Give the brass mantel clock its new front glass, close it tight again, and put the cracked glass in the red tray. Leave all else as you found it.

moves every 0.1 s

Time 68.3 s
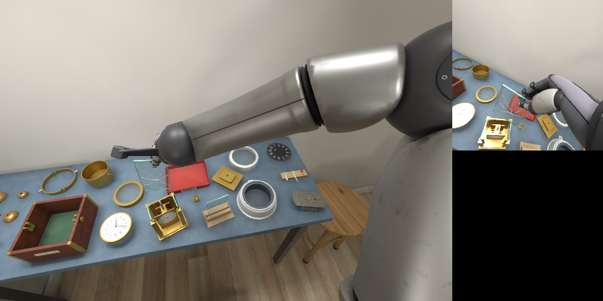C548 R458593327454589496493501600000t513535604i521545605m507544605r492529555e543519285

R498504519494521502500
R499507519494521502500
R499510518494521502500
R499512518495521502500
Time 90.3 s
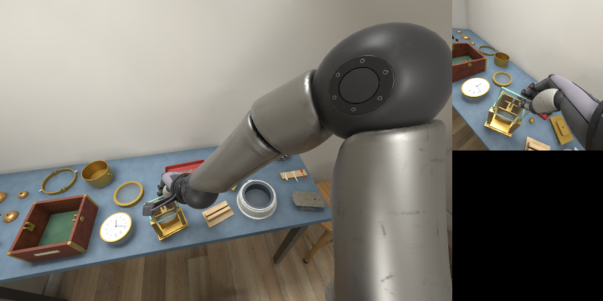C548 R459618315460591489464496593000t511535605i521544606m504546605r492528555e530521286

R495529498501500497500
R497531498501500498500
R499532499
R500532499
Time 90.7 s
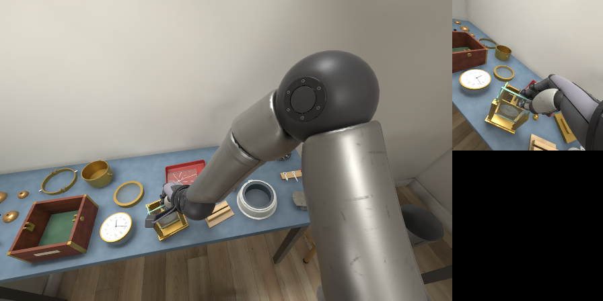C548 R458630314462592490464496593000t511535605i521544606m504546605r492528555e524528292

R500531499
R500527500
R499522499
R499513499
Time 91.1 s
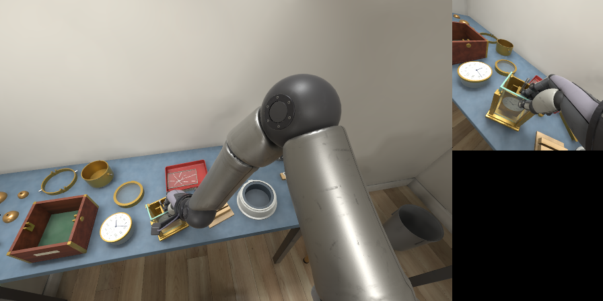C548 R458639315462592490464496593000t511535605i521544606m504546605r492528555e522536298

hold
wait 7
R500501499t502514495i498493497m500494497r500500501
R500502499t499500500i500499500m500499500r500500499
R500501499t500499500i500502500m500501500r500500499
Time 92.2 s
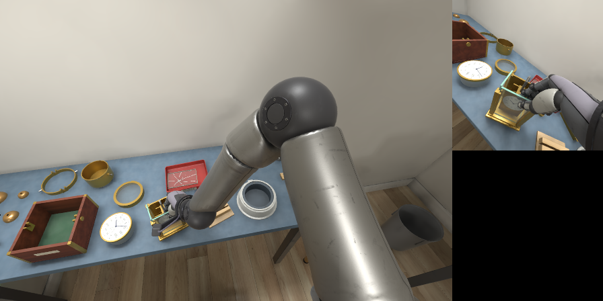C548 R458640315462592490464495593000t511533605i522544606m504547605r492528555e522538299

R500499499t500498500i500503500m500503500r500500499
R499491499t500497499i500505500m500504499r500500501
R501481501500501500500t500492500i500508500m500508500r500501501
R509475510500505502500t501493500i499506500m500506501r500503501
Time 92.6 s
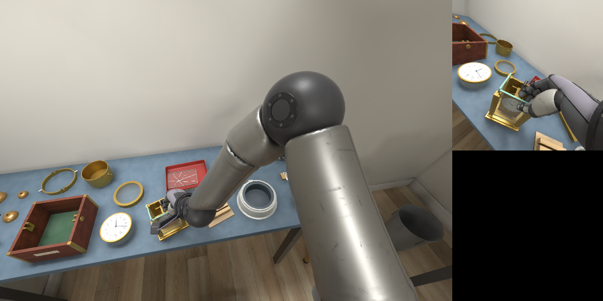C548 R459636315462592490465495594011t511528605i521551606m504553605r492529555e523535298

R519477521500511504500t501496500m501501501r500504501
R529489532500516505500r500504500
R535500539499520506500
R538508542499521506500
